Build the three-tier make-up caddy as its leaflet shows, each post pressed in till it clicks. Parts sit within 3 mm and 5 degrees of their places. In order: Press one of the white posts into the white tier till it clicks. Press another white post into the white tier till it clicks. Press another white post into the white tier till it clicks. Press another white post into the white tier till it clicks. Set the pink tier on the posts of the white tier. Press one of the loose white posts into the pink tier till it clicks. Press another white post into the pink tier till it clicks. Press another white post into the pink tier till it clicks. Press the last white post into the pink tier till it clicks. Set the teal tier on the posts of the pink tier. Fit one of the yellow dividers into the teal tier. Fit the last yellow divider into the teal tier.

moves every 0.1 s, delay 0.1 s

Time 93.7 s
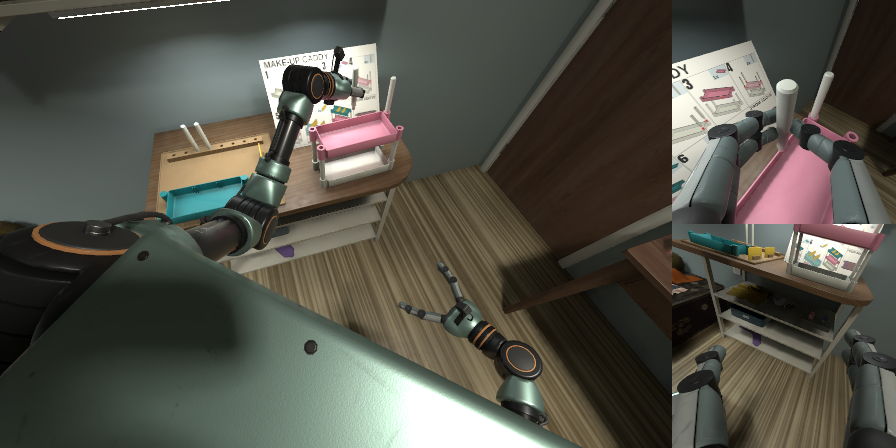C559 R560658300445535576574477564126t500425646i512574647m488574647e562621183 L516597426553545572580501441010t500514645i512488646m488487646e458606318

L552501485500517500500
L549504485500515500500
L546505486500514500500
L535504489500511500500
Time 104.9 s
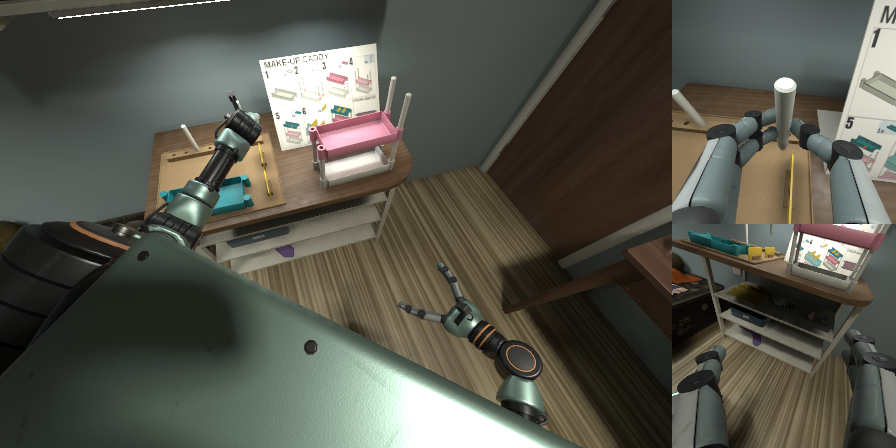C559 R560658300445535576573477564126t500425646i512574647m488574647e563621183 L426623429469545584594500535010t500514646i512487646m488487647e418607306

L549477486500514500500
L548477486500514499500
L549476485500515500500
L549476485500515500500
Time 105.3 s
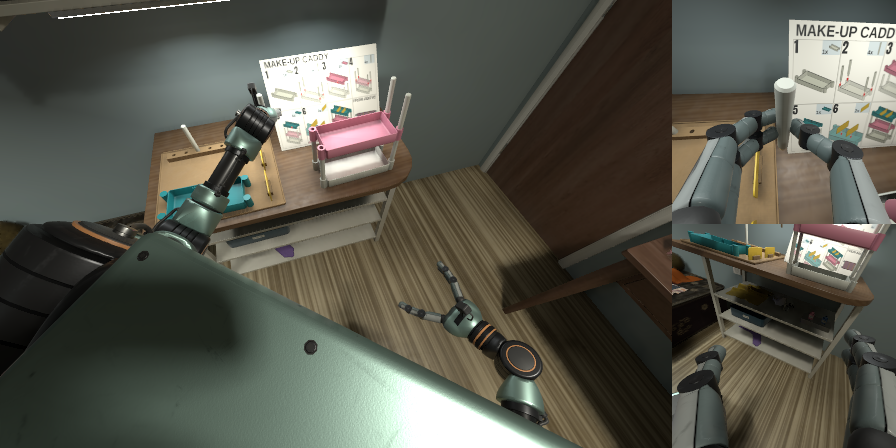C559 R560658300445535576573477564126t500425646i512574647m488574647e563621184 L447614423486545588599500516010t500514646i512487646m488487647e421611304

L548477485500515500500
L548478486500515500500
L547479486500515500500
L538482488500513499500
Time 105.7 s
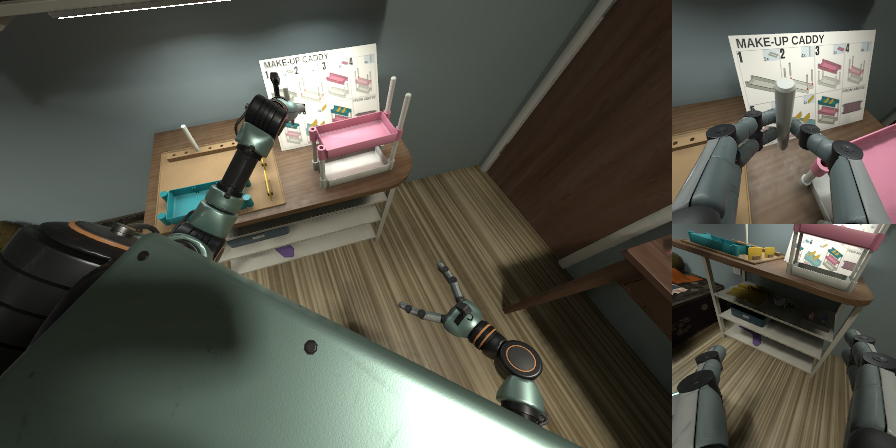C559 R560658300445535576573477564126t500425646i512574647m488574647e563621184 L468604418505545589600500494010t500514646i512487646m488487647e430613304

L528486491500510499500
L516491494501506500500
hold
hold
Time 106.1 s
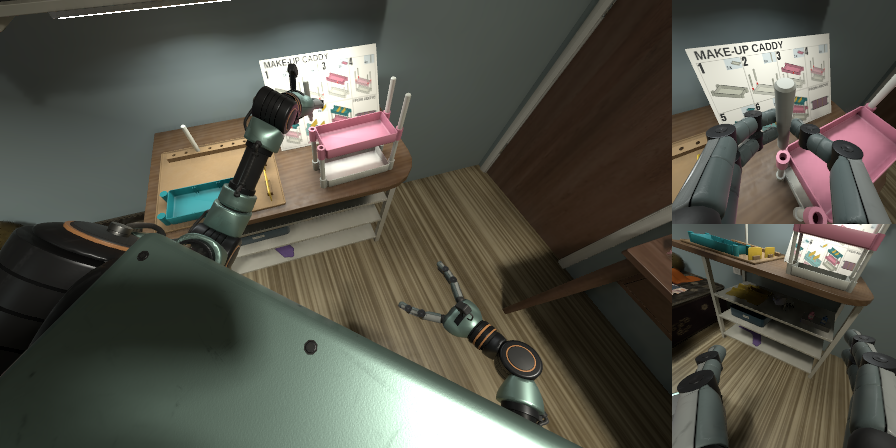C559 R560658300445535576573477564126t500425646i512574647m488574647e562621184 L481599414518545587598500480010t500514646i512487646m488487647e436615305

hold
L500499499
L500500499499500500500
L500505499498500501500
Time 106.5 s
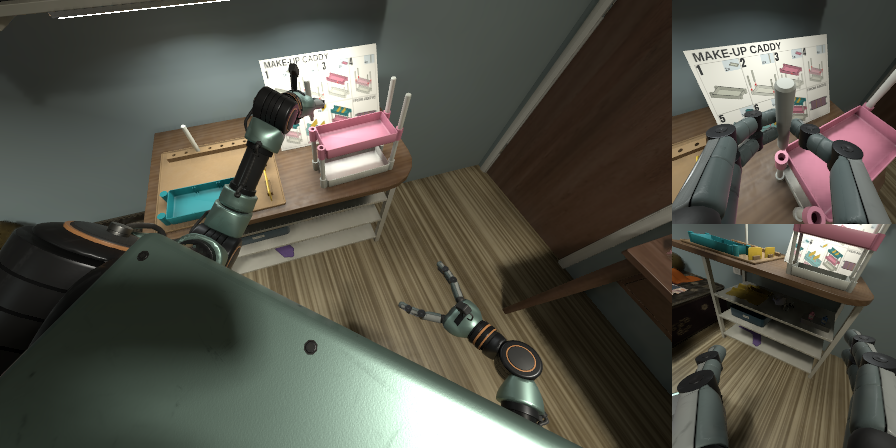C559 R560658300445535576573477564126t500425646i512574647m488574647e563621183 L482599414518545587598500480010t500514646i512487646m488487647e436615305

L500511498497500501500
L500514498497500501500
L500513498498500501500
L500511499499500501500
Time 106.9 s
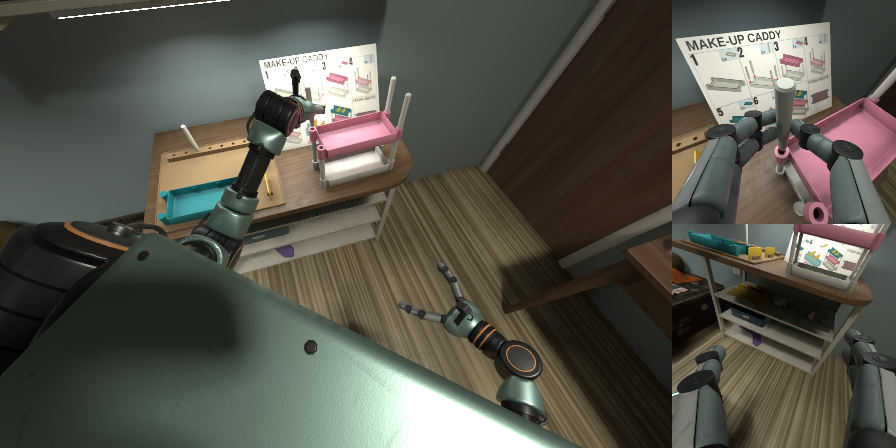C559 R560658300445535576573477564126t500425646i512574647m488574647e563621183 L482604414518549586598500480010t500514646i512487646m488487647e437615304

L500510499
L500510499
L500511498
L500511499
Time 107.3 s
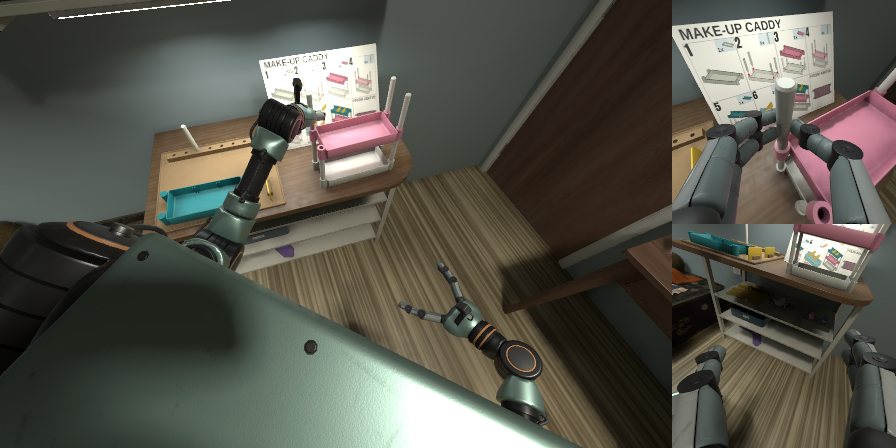C559 R560658300445535576573477564126t500425646i512574647m488574647e563621184 L482609414517549585598501480010t500514646i512487646m488487647e437616303

L500510499
L499510499
hold
hold
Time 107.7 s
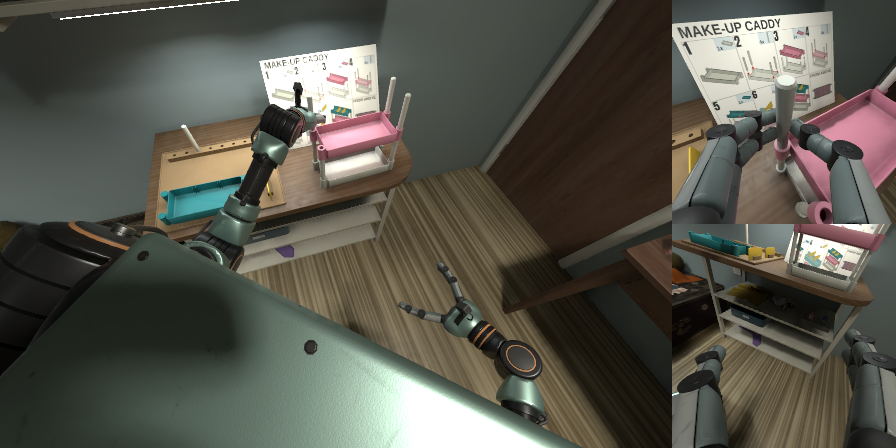C559 R560658301445535576573477564126t500425646i512574647m488574647e563621184 L482610414517548586598501480010t500514645i512487646m488487647e437617302

hold
L499503499t500494498i500504499m500506498
L499498499t500501500i500501500m500501500
L500497500t500502500i500499500m500499500
L500498499t500502500i500497500m500497500
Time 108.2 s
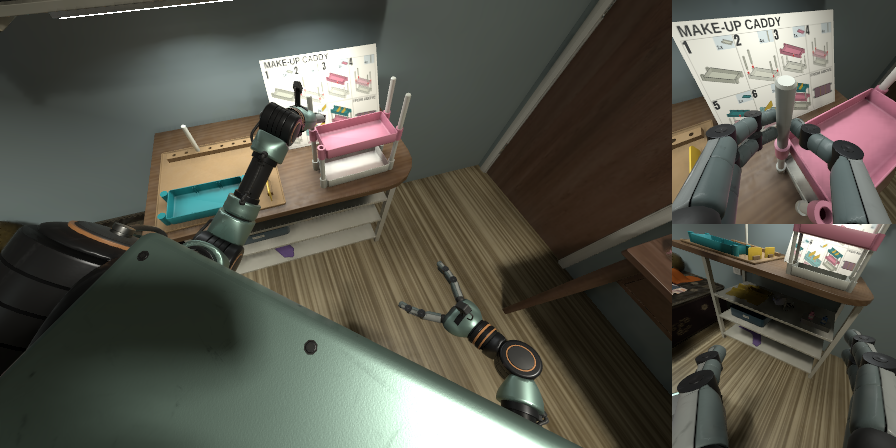C559 R560658300445535576574477564126t500425646i512574647m488574647e563621184 L482610414517549585598501480012t500515646i512486647m488486647e437617302

Lt500503500i500496500m500496500
Lt500508500i500492500m500491500
Lt500508500i500492500m500491500
Lm500494500
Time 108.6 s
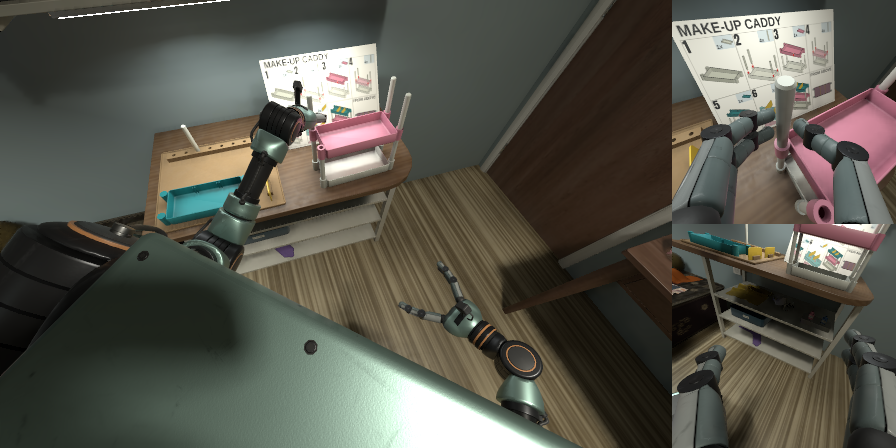C559 R560658300445535576573477564126t500425646i512574647m488574647e563621184 L482610414517549585598501480023t500521646i512481647m488480647e437617302

Lm500498499
hold
L499499499
hold
hold
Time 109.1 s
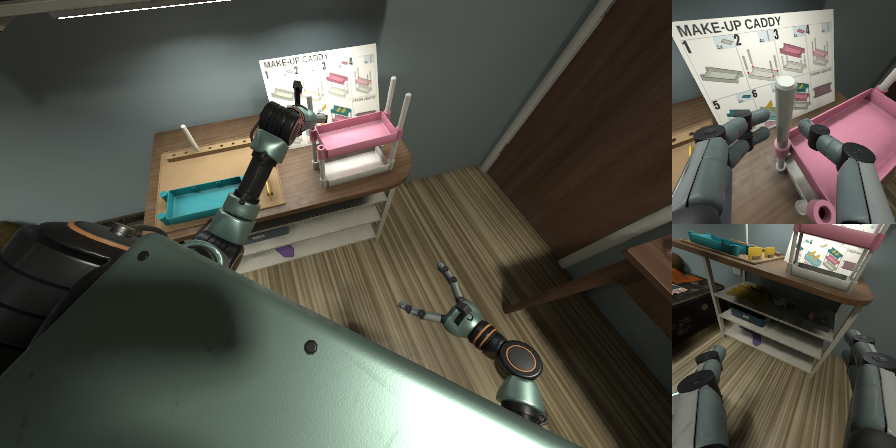C559 R560658300445535576573477564126t500425646i512574647m488574647e563621184 L482610414517549585598501480031t500525646i512476647m488477646e437617302

hold
L498494493
L496489486
L490485480500499500500
L483487480500497500500t500499500i500501500
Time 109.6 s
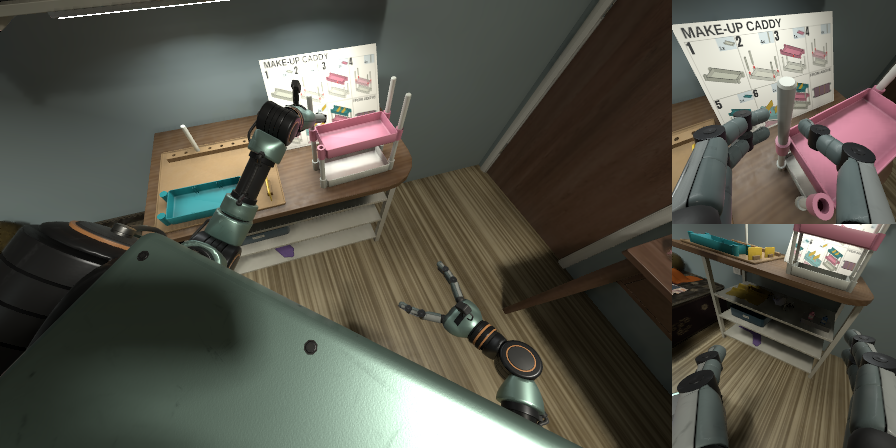C559 R560658300445535576573477564126t500425646i512574647m488574647e562621183 L481608411517549585598501480031t500525646i512476647m488476646e435617301

L469500491500493500500t500496499i500503499m500502500
L457514504500489500500t500499500i500502500
L451522512500488500500m500501500
L449523513501488500500
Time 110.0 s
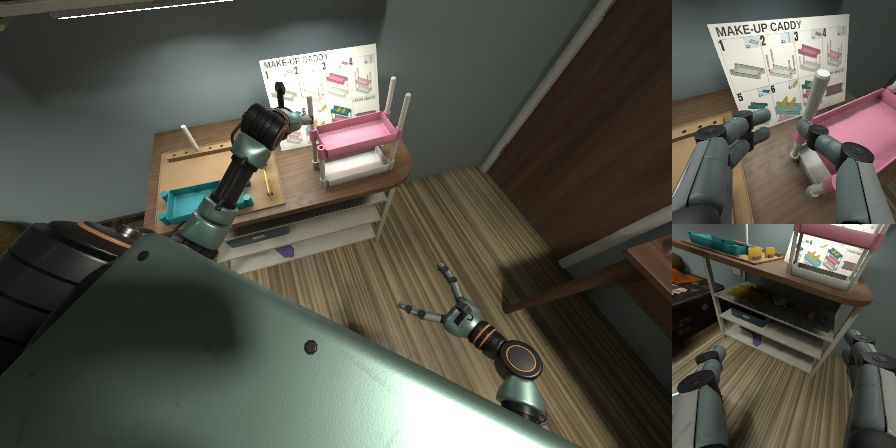C559 R560658300445535576573477564126t500425646i512574647m488574647e563621184 L469608408509549587599501489028t500522645i512478646m488478646e422614299

L450521512501489500500
L450520510501489500500
L449519509501489500500
L449518508501489500500
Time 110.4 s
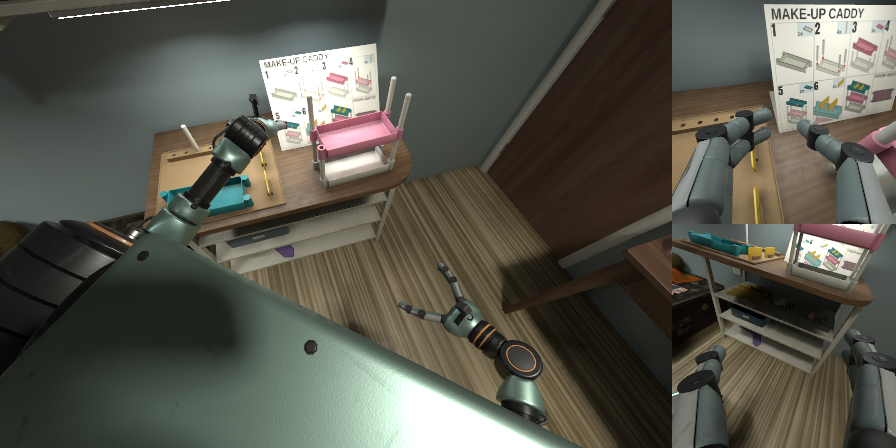C559 R560658300445535576573477564126t500425646i512574647m488574647e563621184 L447617413495549587600501505028t500523646i512478647m488478646e408607297

L448518508501489500500
L449518507501490500500
L447518507500490500500
L447517506500490500500
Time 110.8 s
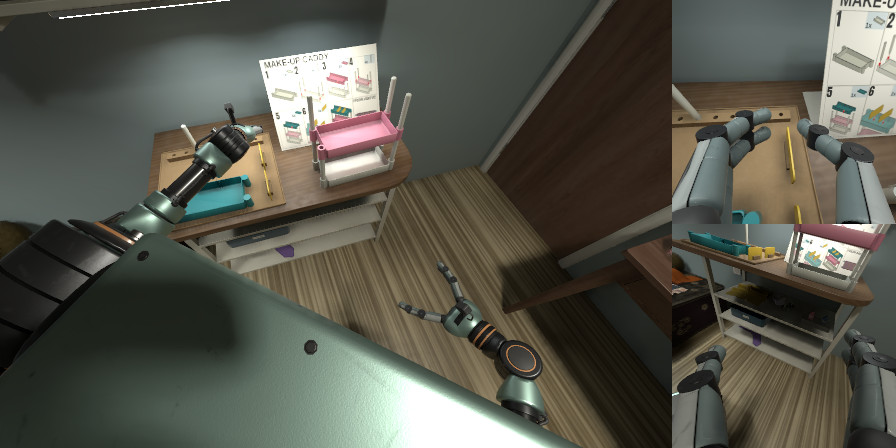C559 R560658300445535576573477564126t500425646i512574647m488574647e563621184 L425626417482548586598500520028t500523646i512478647m488478646e399600296

L447517506501490500500
L448517505501491501500
L448516505501491501500
L449516504501491500500
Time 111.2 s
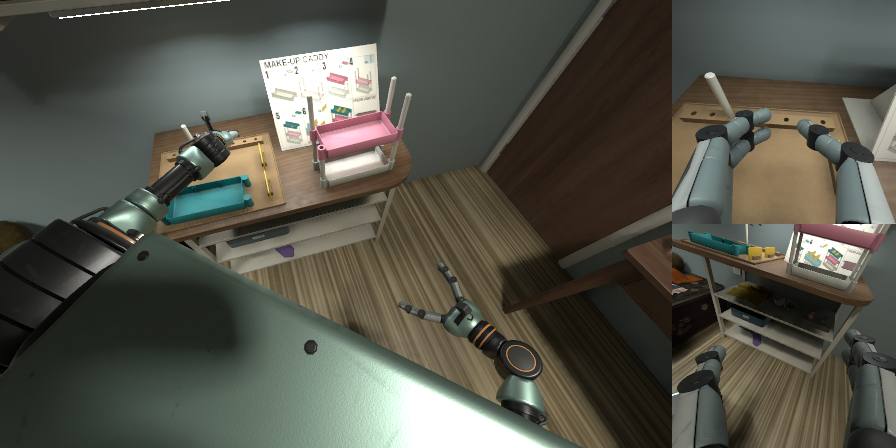C559 R560658300445535576573477564126t500425646i512574647m488574647e563621184 L402634419470547583594500534028t500523646i512478647m488478646e395596296

L449515503501492500500
L452514502500493500500
L464510501500494500500
L477505500501496500500
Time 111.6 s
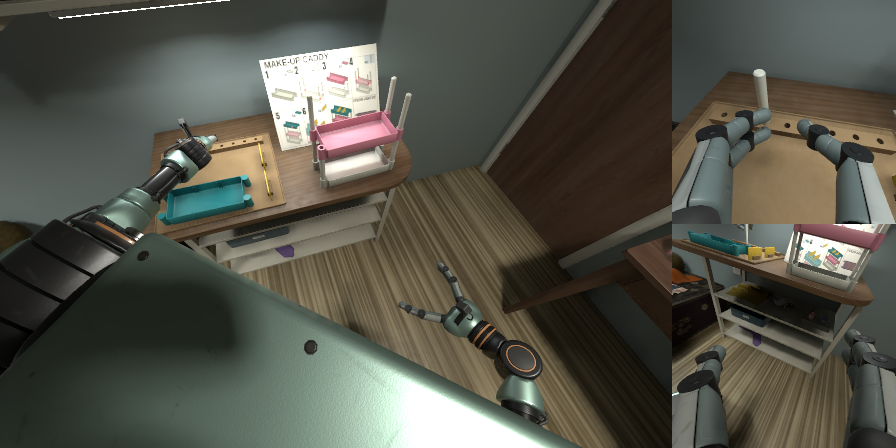C559 R560658300445535576573477564126t500425646i512574647m488574647e563621184 L380641421461547579590500544028t500523646i512478647m488478646e395595298

L489502499
hold
L500498499500500501500
hold
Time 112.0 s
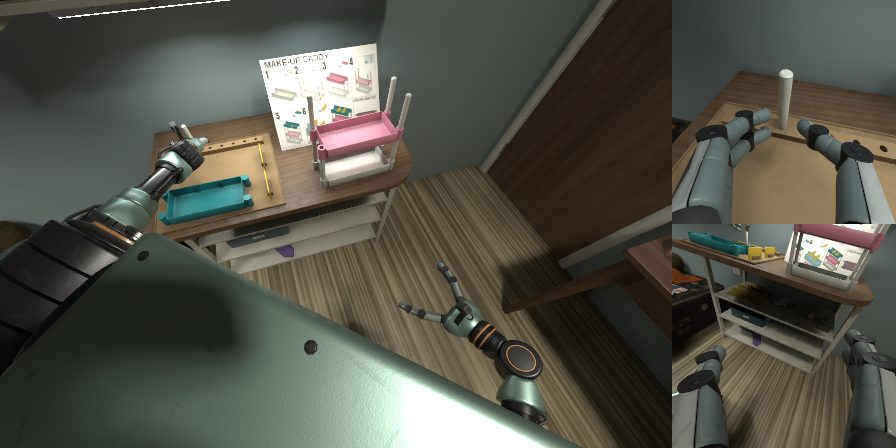C559 R560658300445535576573477564126t500425646i512574647m488574647e563621184 L374643421458546578588499547028t500523646i512478647m488478646e396595299

hold
hold
L501498498
L499499501
L496501507
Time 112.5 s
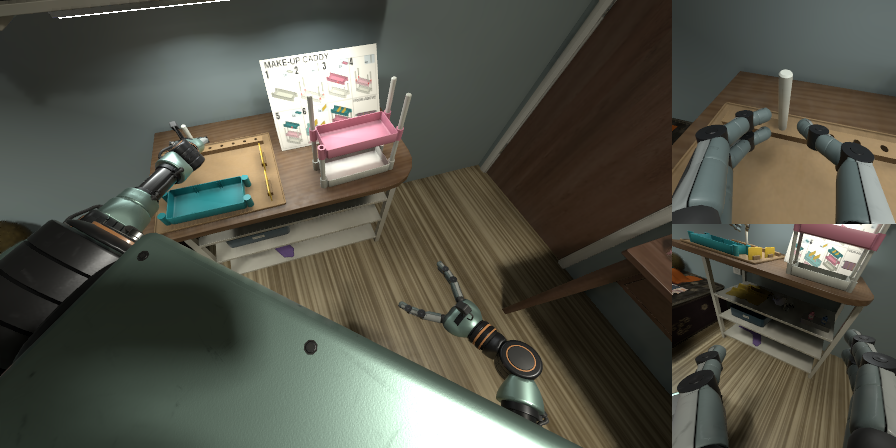C559 R560658300445535576573477564126t500425646i512574647m488574647e563621184 L374643421458546578588500547028t500523646i512478647m488478646e396595299

L494504513
L492507516501499500500
L492507516t500495500i500505500m500504500
L493506513
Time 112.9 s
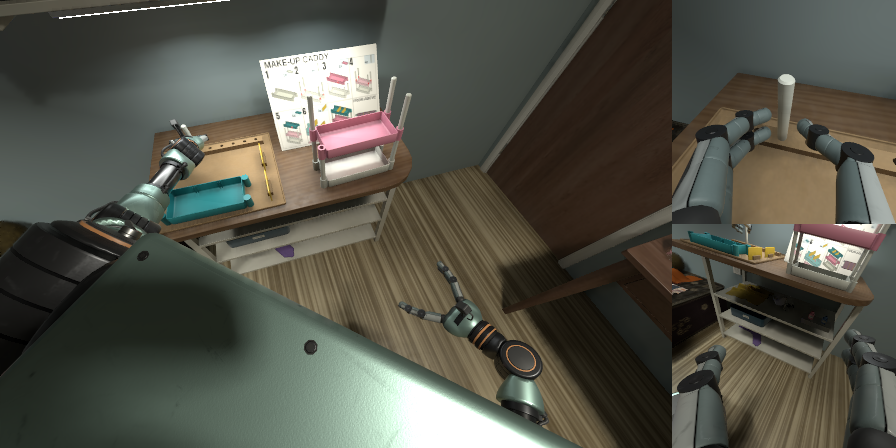C559 R560658300445535576573477564126t500425646i512574647m488574647e563621184 L371645427457546578588500548028t500523646i512478647m488478646e402597304

L495504508t500495500i500505500m500504500
L498501503t500495500i500505500m500505500
Lt500495500i500505500
Lt500495500i500505500m500505500
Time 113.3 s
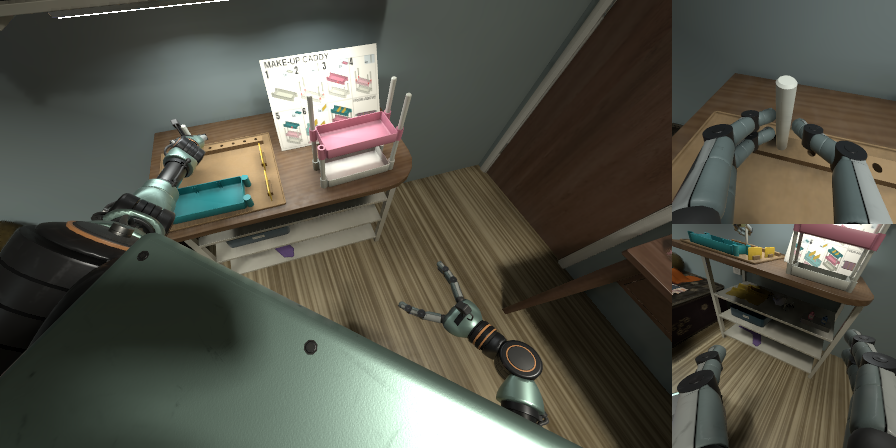C559 R560658300445535576573477564126t500425646i512574647m488574647e563621183 L369647431457545578588500548016t500517646i512485647m488483646e407597310

Lt500495500i500506500m500505500
Lt500500499i500501499m500502500
Lt500495498i500504498m500503499
Lt500490495i500507496m500506497
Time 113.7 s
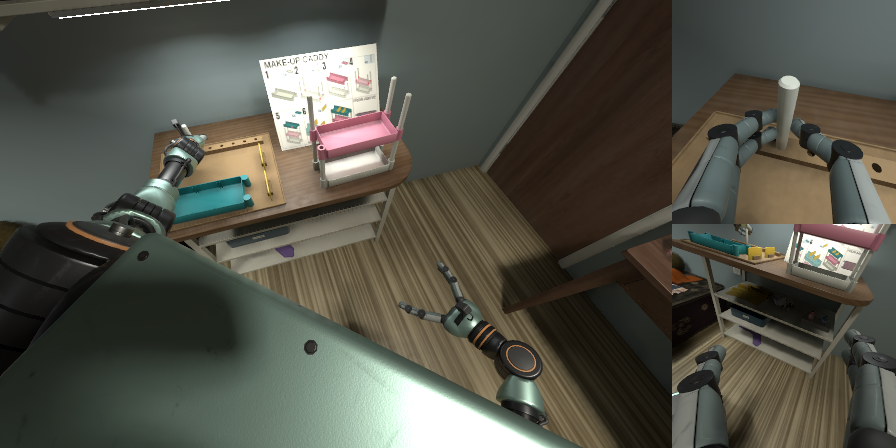C559 R560658300445535576573477564126t500425646i512574647m488574647e563621184 L369647431457545578588500548012t500515646i512487647m488486647e408597310

Lt500486494i500510496m500508496
hold
Lt500488495
L501497498
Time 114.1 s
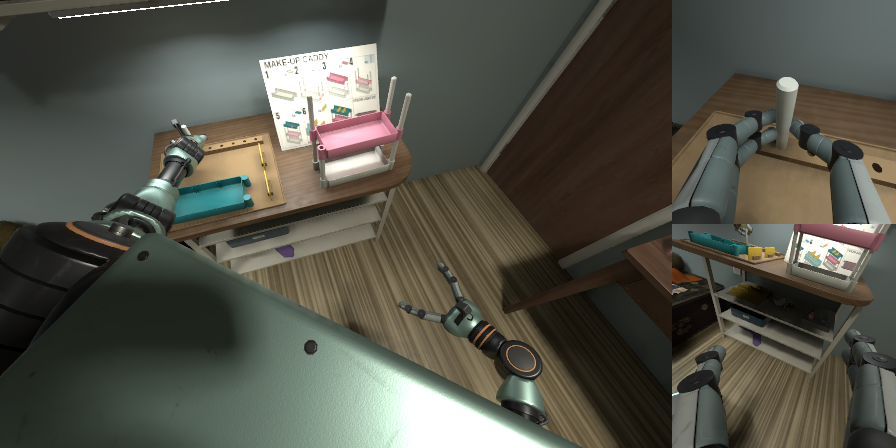C559 R560658300445535576573477564126t500425646i512574647m488574647e563621184 L369647431457545578588500548010t500513645i512487646m488486646e408597310

hold
hold
hold
L501491499
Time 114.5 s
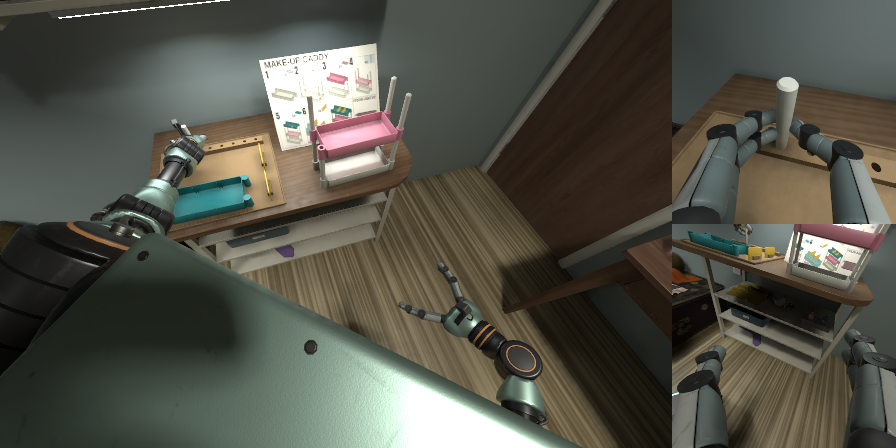C559 R560658300445535576573477564126t500425646i512574647m488574647e563621184 L369647431457545578588500548010t500513645i512487646m488486646e407597310

L501483499
L504477498500501500500
L510476498500502500500
L526478496500505500500
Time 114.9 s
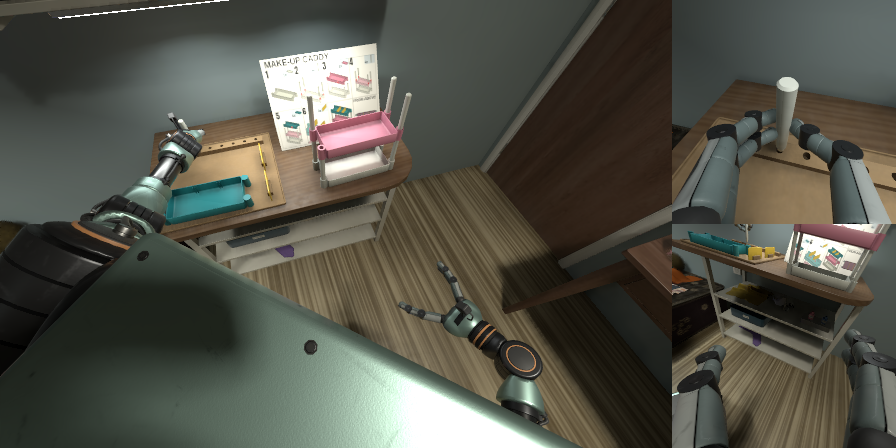C559 R560658300445535576573477564126t500425646i512574647m488574647e563621183 L370641431458545579588500547010t500513645i512487646m488486646e404596308

L541482493500508500500
L550484491500509500500
L552485490500509500500
L552486488500510500500
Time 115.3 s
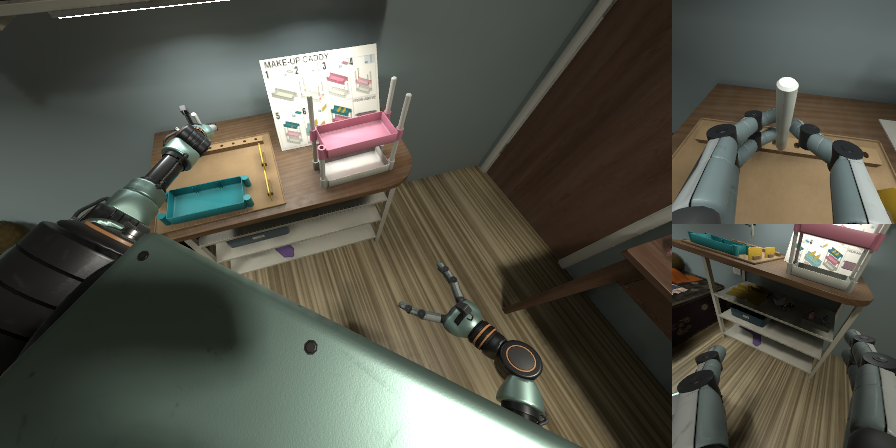C559 R560658300445535576573477564126t500425646i512574647m488574647e563621184 L388634428466545583593500538010t500513645i512487646m488486646e398595302

L552486486500511500500
L552485485500511500500
L550484485500511500500
L551483484500511500500
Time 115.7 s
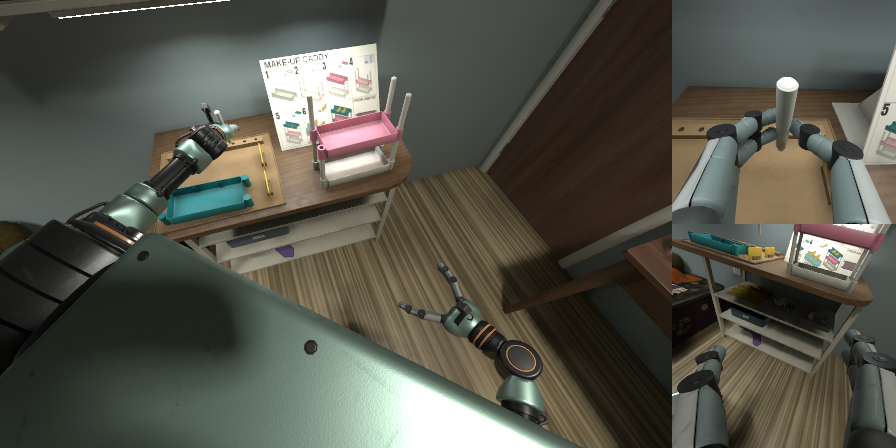C559 R560658300445535576573477564126t500425646i512574647m488574647e563621184 L410628423479545587597500523010t500513645i512487646m488486646e396595298

L549482483500511500500
L550482482500511499500
L549481481500511499500
L548481481500511500500
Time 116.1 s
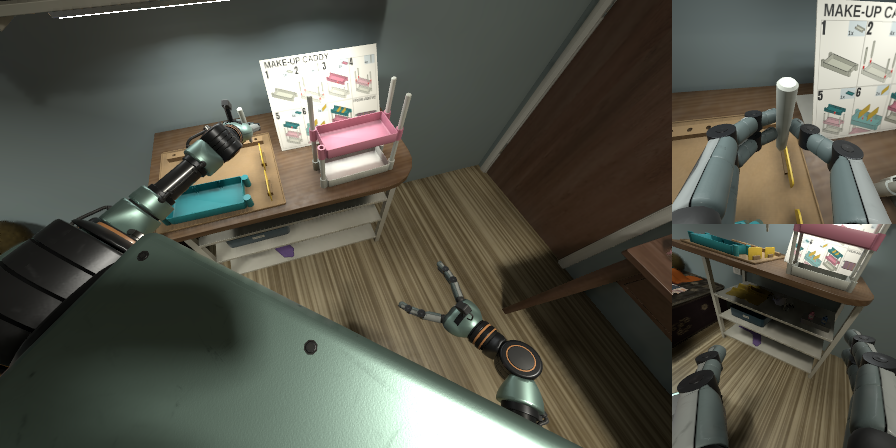C559 R560658300445535576573477564126t500425646i512574647m488574647e563621184 L431621416493545589600500508010t500513645i512487646m488486646e395596296

L548480480500511500500
L548479480500512500500
L547479479500512500500
L547480479500512500500
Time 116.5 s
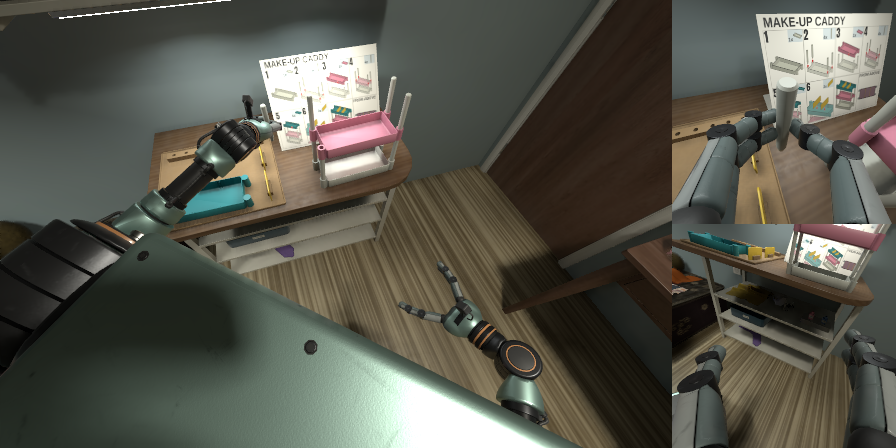C559 R560658300445535576573477564126t500425646i512574647m488574647e563621184 L452613409508545589600500492010t500513645i512487646m488486646e399600295

L547480479500513500500
L547480479500513500500
L547480479500514500500
L545481480500514500500
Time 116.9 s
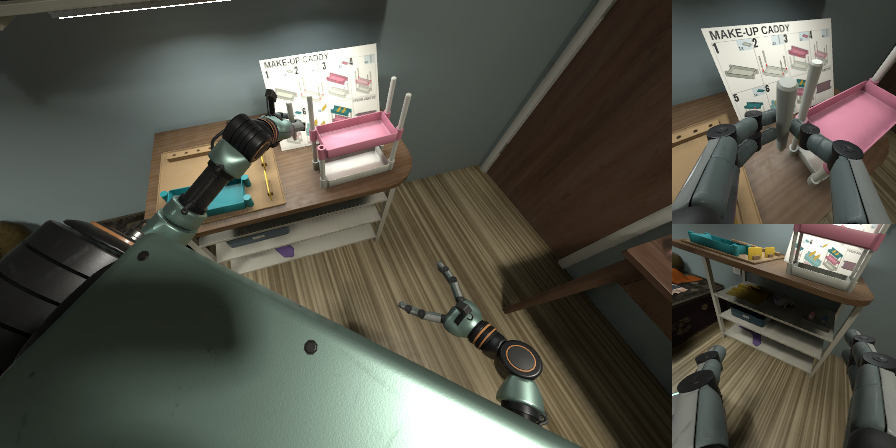C559 R560658300445535576573477564126t500425646i512574647m488574647e563621184 L472605400523546586597500474010t500513645i512487646m488486646e408608295

L543482481500514499500
L532487486500511499500
L521492490500508500500
L510495494500505500500
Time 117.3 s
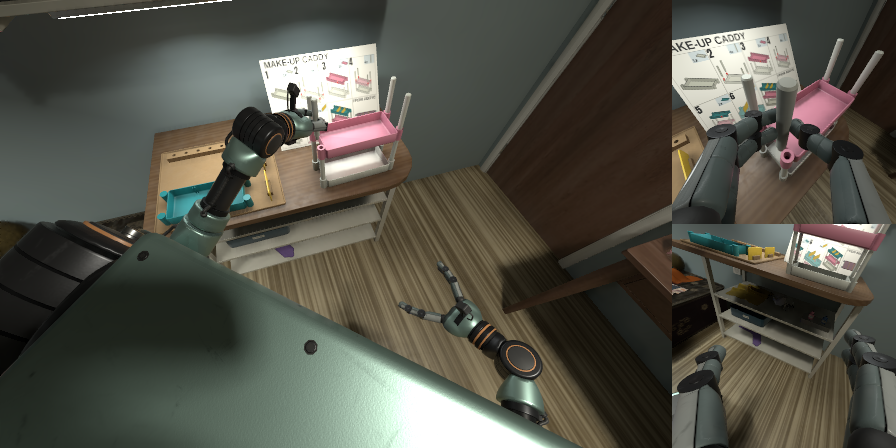C559 R560658300445535576574477564126t500425646i512574647m488574647e562621184 L488599394538545581590500457010t500513645i512487646m488486646e420615296

hold
hold
hold
hold
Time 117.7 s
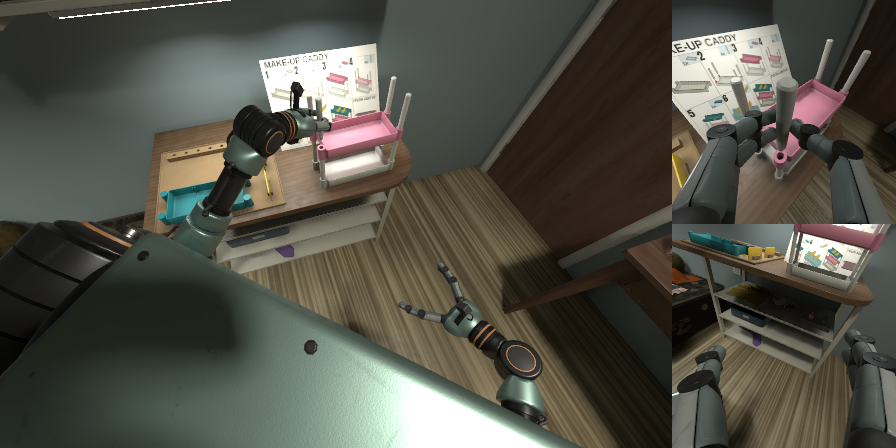C559 R560658300445535576573477564126t500425646i512574647m488574647e563621184 L489599393540546579589500455010t500513645i512487646m488486646e422615296

hold
L500500499
hold
L499500499
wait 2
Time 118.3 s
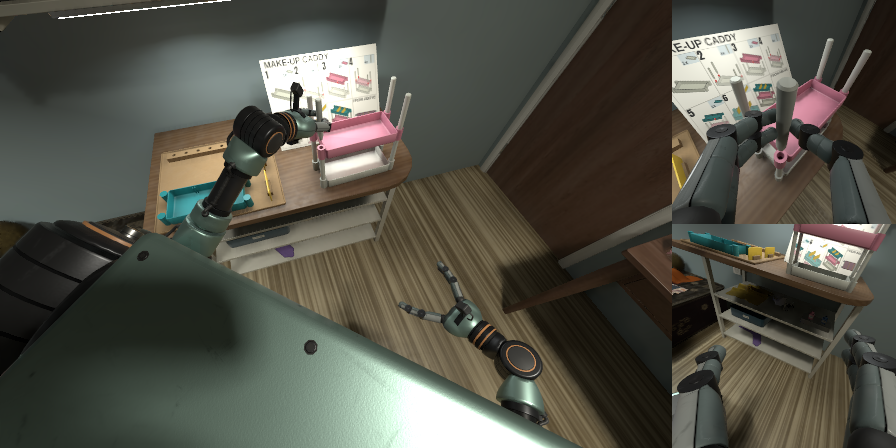C559 R560658300445535576573477564126t500425646i512574647m488574647e563621184 L489599393540546579589500455010t500513645i512487646m488486646e421615296

L500499499
L500502499
L500508499499500500500
L500513499
L499514499499500499500
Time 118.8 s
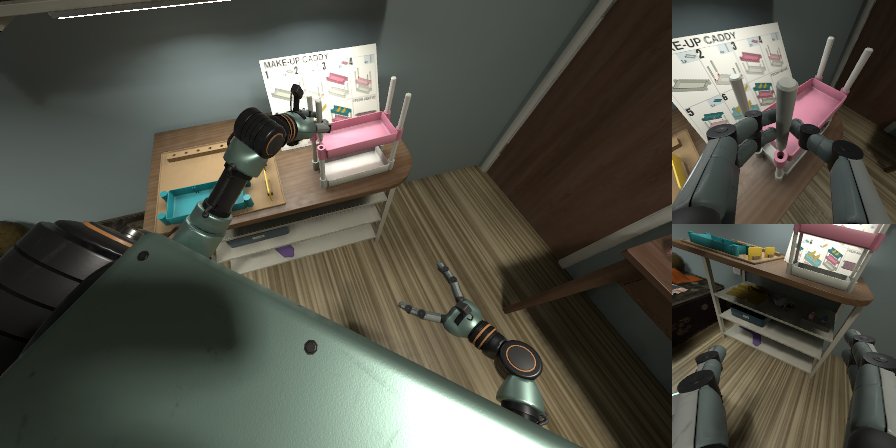C559 R560658300445535576573477564126t500425646i512574647m488574647e563621184 L489601393540546579589500455010t500513645i512487646m488486646e421615295

L499512499499500499500
L499510499
L500509499
L500510499
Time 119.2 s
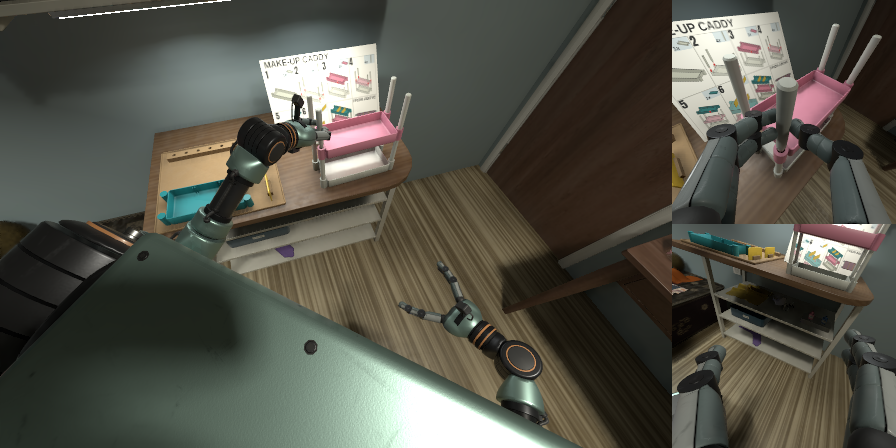C559 R560658300445535576573477564126t500425646i512574647m488574647e563621184 L489606393541547578589498455010t500513645i512487646m488486646e421616293

L500511499
L500510499
L499510498
L499509499
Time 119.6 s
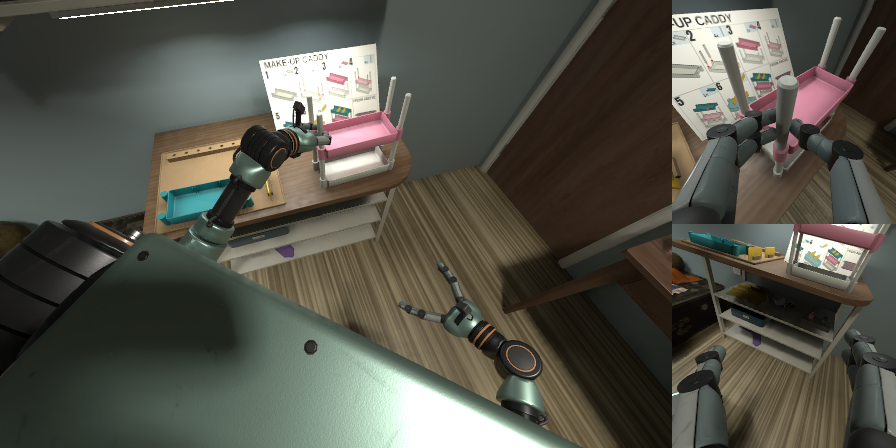C559 R560658300445535576573477564126t500425646i512574647m488574647e563621184 L489610393541546579589498454010t500513645i512487646m488486646e422618291

hold
hold
hold
hold
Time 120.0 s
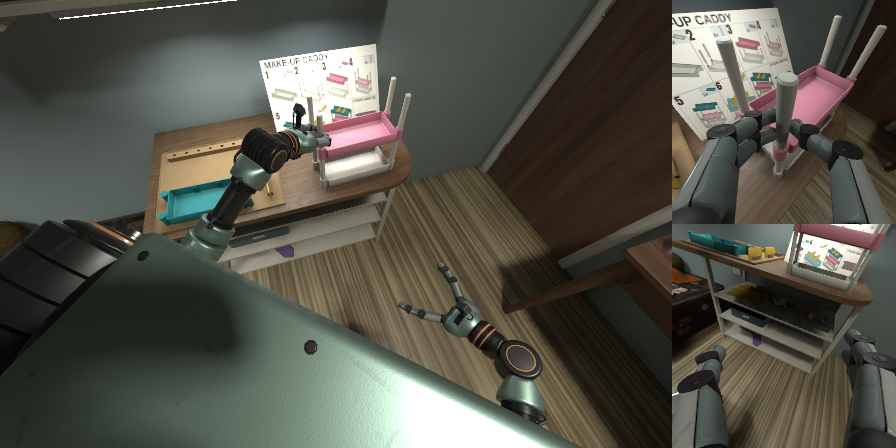C559 R560658301445535576573477564126t500425646i512574647m488574647e563622184 L489610393541546579589498454009t500513645i512487646m488486646e422618290

L499501500t500495498i500505498m500504499
L499498500t500499500i500501500m500501500
L500497500t500501500i500499500m500499500
Lt500502500i500497500m500497500
Lt500504500i500496500m500496500
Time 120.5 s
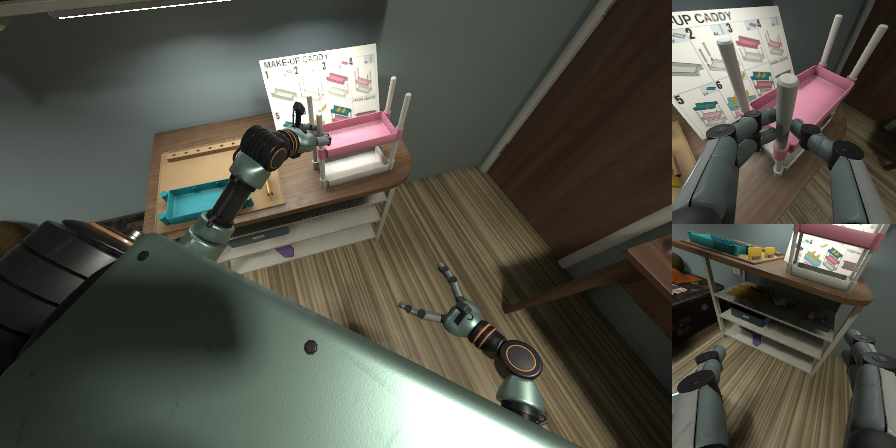C559 R560658300445535576573477564126t500425646i512574647m488574647e563621184 L489610393541547578589498455012t500515645i512486647m488485646e422617291

Lt500509500i500491500m500491500
Lt500509500
Lt500506500m500495501
hold
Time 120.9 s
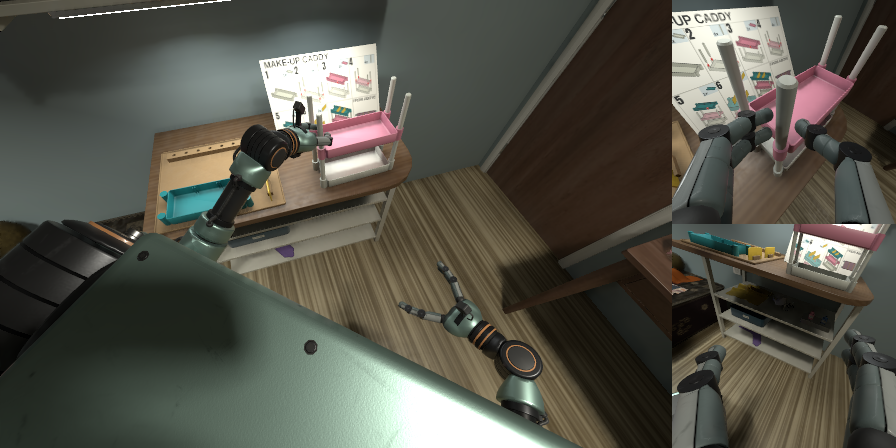C559 R560658300445535576573477564126t500425646i512574647m488574647e563621184 L489610393541547578589498455027t500522645i512479647m488478646e422617291

L499498498
L497494493
L493490487
L488490484499501501500
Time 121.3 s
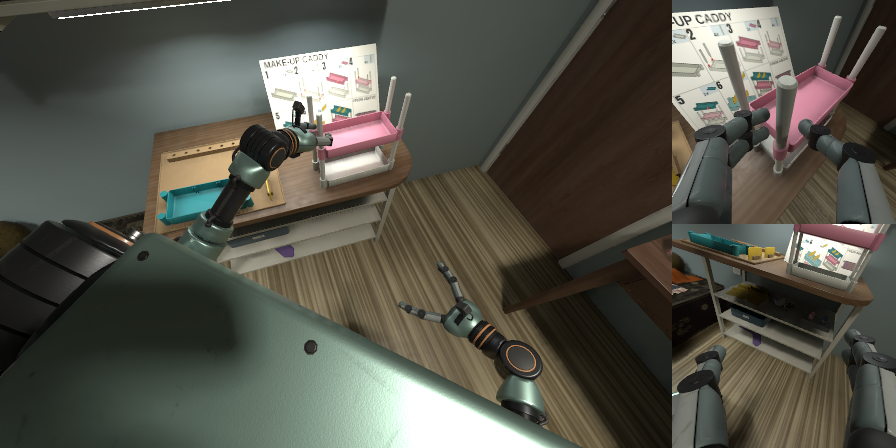C559 R560658300445535576573477564126t500425646i512574647m488574647e563621184 L489609392541547578589498455031t500525645i512476647m488476647e420617290

L485495486498504501500t500504500i500496500m500496500
L481514500496509502500t500512500i500488500m500488500
L476532513494514504500t500520500i500480500m500480500
L469540519494516505500t500525500i500475500m500475500
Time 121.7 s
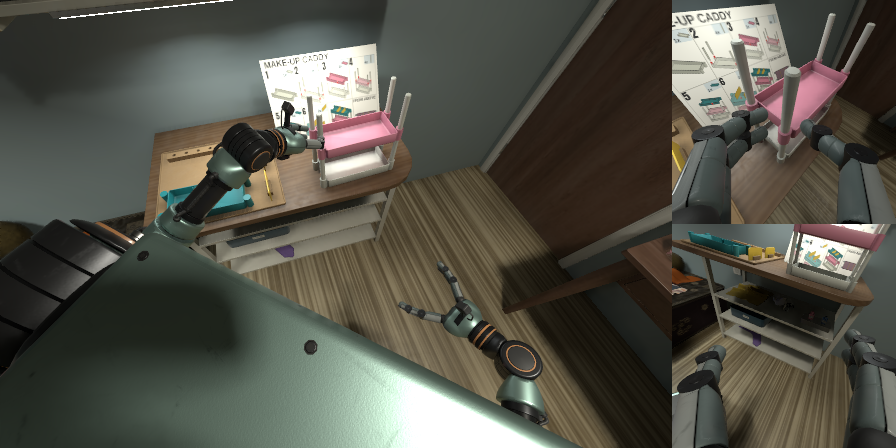C559 R560658300445535576573477564126t500425646i512574647m488574647e563621184 L483609388545550574586498449040t500529646i512472647m488472647e404607292

L462537516495516505500t500527500i500473500m500473500
L457532510495515504500t500527499i500473499m500473499
L454527506496515504500t500520500i500480500m500480500
L453523502497514504500i500486499m500486499
